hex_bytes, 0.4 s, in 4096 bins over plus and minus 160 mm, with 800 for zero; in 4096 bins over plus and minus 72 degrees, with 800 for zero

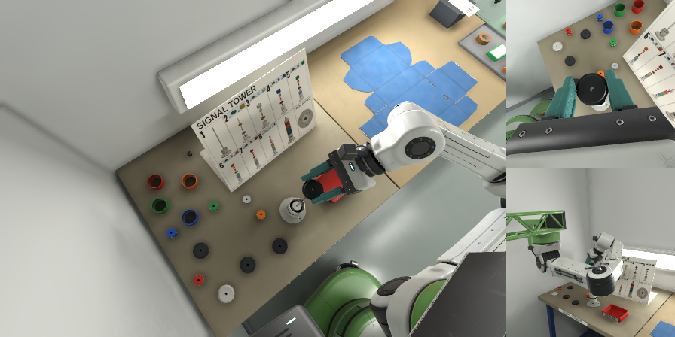R 153 561 151, -66 71 -24, -33 0 94, 48. Base. Camera 860, 2 94 33, 100 -2 0

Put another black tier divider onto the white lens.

74F8008B280080080088A800800800
